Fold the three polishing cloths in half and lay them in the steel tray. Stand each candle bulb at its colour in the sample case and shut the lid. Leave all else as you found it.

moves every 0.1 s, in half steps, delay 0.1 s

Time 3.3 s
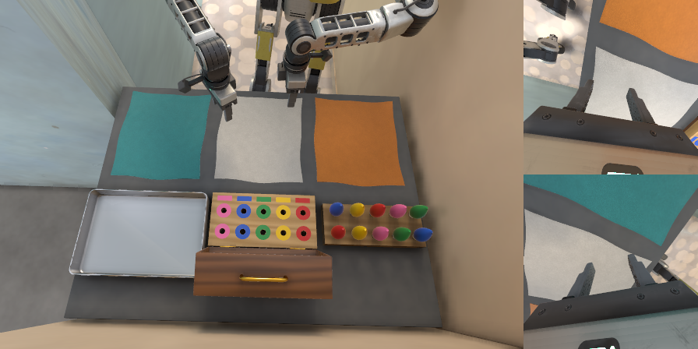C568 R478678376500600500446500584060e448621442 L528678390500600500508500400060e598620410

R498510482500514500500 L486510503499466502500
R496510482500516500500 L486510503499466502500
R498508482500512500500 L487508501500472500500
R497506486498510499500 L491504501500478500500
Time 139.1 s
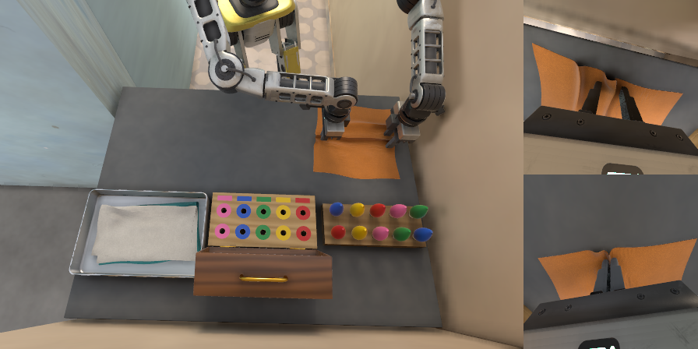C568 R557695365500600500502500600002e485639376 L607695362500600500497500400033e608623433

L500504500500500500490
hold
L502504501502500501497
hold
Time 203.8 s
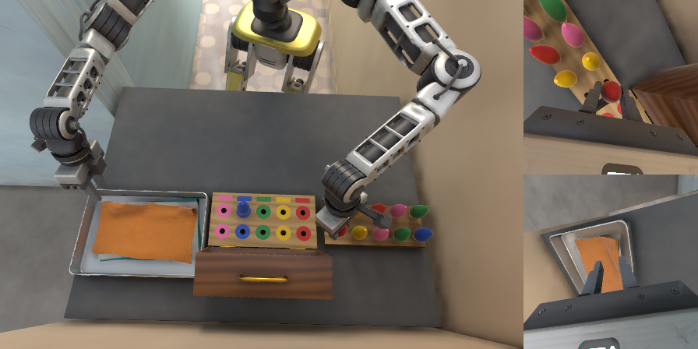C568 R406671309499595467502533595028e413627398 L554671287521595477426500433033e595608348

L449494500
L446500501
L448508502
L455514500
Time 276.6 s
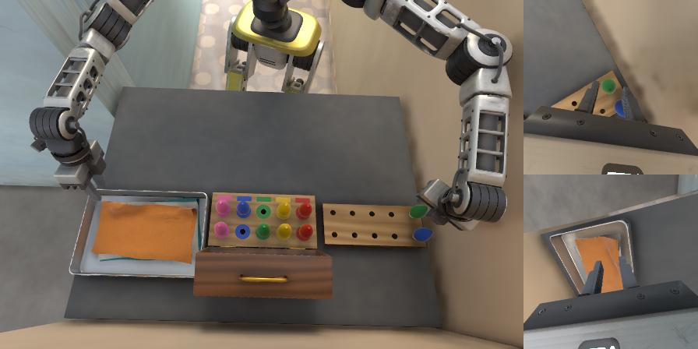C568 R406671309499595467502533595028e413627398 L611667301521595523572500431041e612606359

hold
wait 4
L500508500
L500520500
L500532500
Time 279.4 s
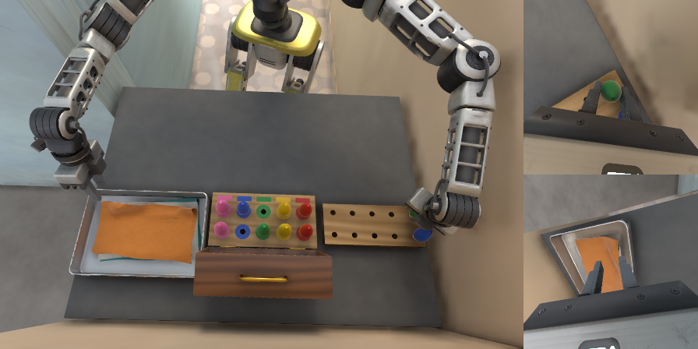C568 R406671309499595467502533595028e413627398 L611681301521595522572500431033e610610358

L500474500
L500470500
L500470500
L498472499
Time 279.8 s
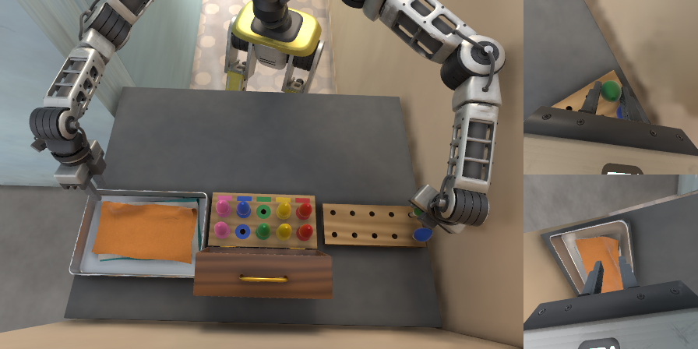C568 R406671309499595467502533595028e413627398 L611675301521595522572500431033e611609359

L487470500500502500500
L473462498500506500500
L455456500500514500500
L440454501500522500500
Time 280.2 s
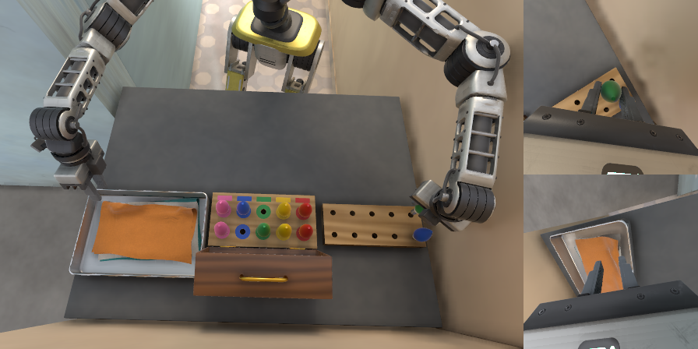C568 R406671309499595467502533595028e413627398 L607668301522595521570500428033e611607359

L429458501501528498500e491482490
L423464501502532501500e481482487
L418470502502532501500e478484483
L416474501500534500500
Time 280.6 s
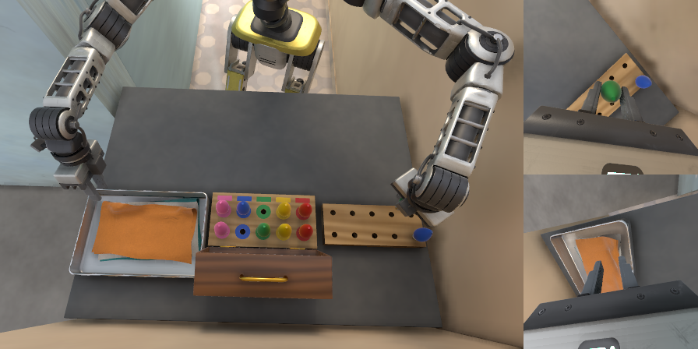C568 R406671309499595467502533595028e413626398 L591659301526595516552500415033e610603357

L415474500500534500500
L414478502500532500500
L414482502502532501500
L416486501502534501500
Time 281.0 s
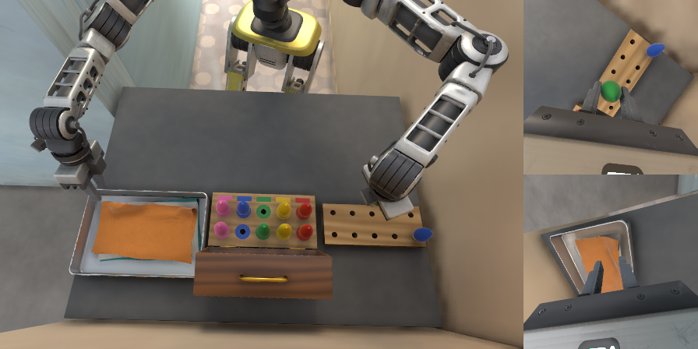C568 R406671309499595467502533595028e413627398 L572654302530595509529500404033e604601353

L419490500500534500500
L421492501499534502500
L423494501499534502500
L427496501500532500500
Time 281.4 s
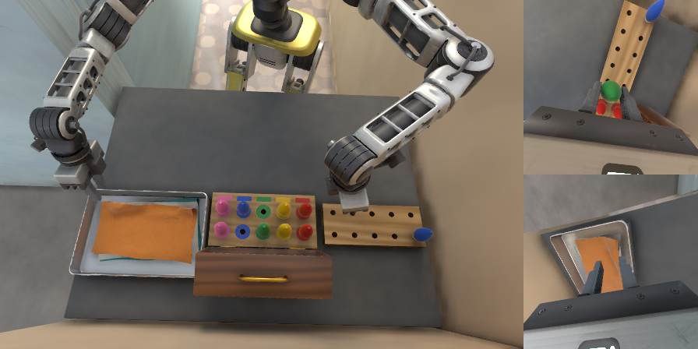C568 R406671309499595467502533595028e413627398 L555652302531595501504500400033e595600348

L430498500500532500500
L432498500500534500500
L434500501500534500500
L434500499499532502500
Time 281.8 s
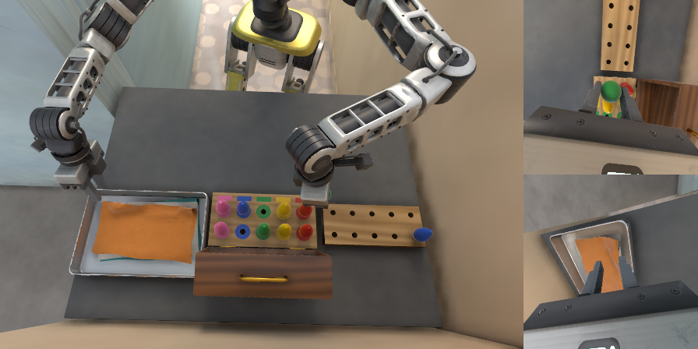C568 R406671309499595467502533595028e413627398 L539651302531595493478500402033e585599344

L432500498499532502500
L432500498500534500500
L430504500500534500500
L429512497500534500500
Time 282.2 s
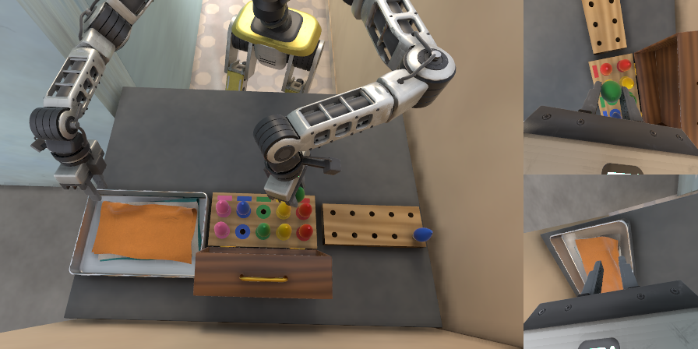C568 R406671309499595467502533595028e413627398 L525651302528595486455500411033e576599341

L431530496500534500500
L437550496500532500500
L460568498500522500500
L481576499499510502500
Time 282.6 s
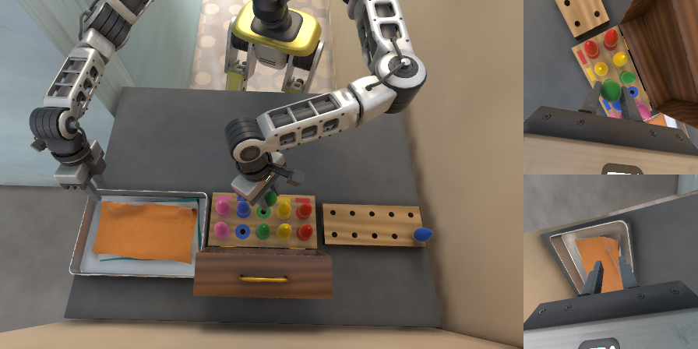C568 R406671309499595467502533595028e413627398 L510659302524595480435500424033e565601340

L496570499499504502500
L498556499
L498532499
hold
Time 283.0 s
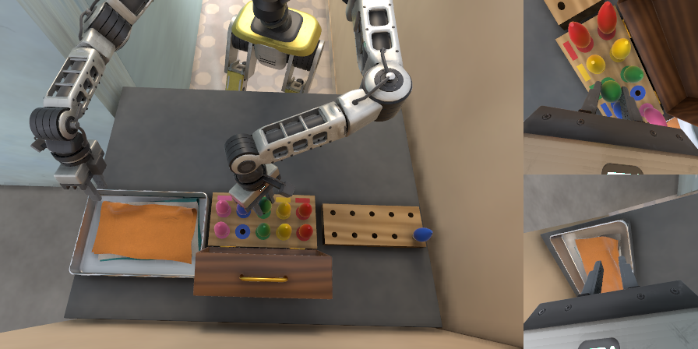C568 R406671309499595467502533595028e413627398 L509673301523595479432500426033e563608340

hold
hold
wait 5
L501504503
L501508503
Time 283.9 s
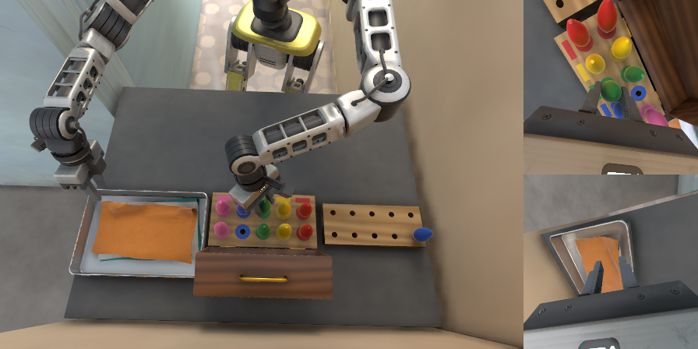C568 R406671309499595467502533595028e413627398 L509674301523595479433500426033e562609340

L501514503
L500516500
L500518500
L500518500
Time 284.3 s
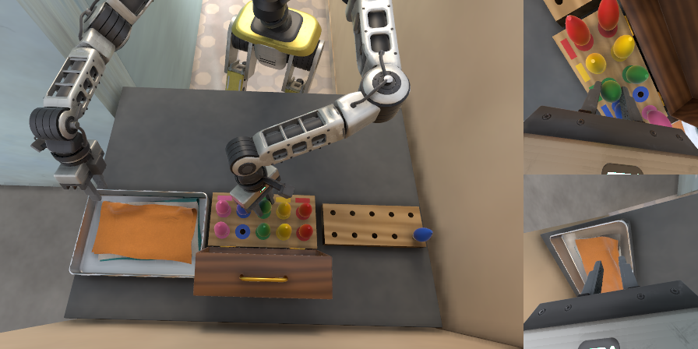C568 R406671309499595467502533595028e413627398 L509676302523595479433500426033e563610340

L500520500
L500518500
L500510500
L500504500
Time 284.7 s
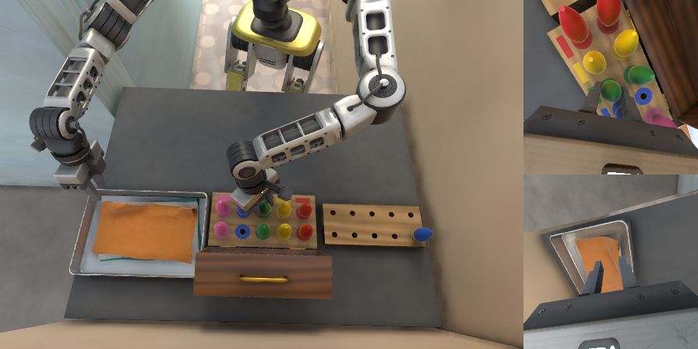C568 R406671309499595467502533595028e413627398 L509680302523595479433500426033e562612340

hold
hold
hold
L500500500500502500508
hold
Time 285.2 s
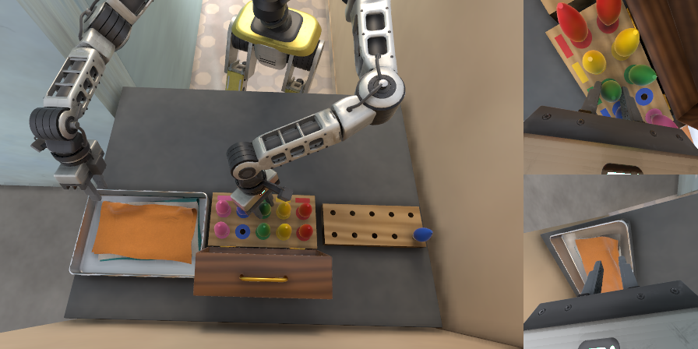C568 R406671309499595467502533595028e413627398 L509681302523595479432500426033e562613340

hold
hold
hold
hold
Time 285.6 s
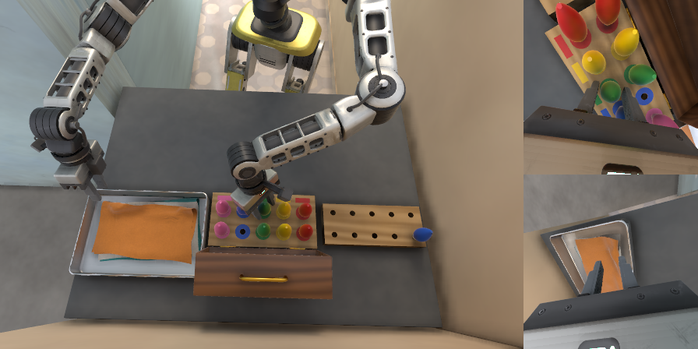C568 R406671309499595467502533595028e413627398 L509681302522595479432500427041e562613340

hold
hold
L500498500
L500486500
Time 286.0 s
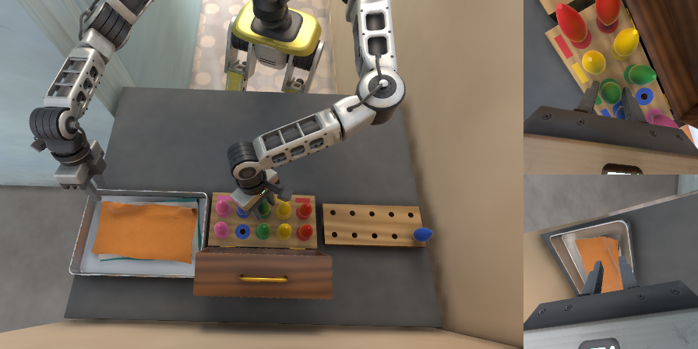C568 R406671309499595467502533595028e413627398 L509681302522595479432500427041e562612340

L500470500
L500454500
L502444501500498500500
L513436499501494498500e511460498
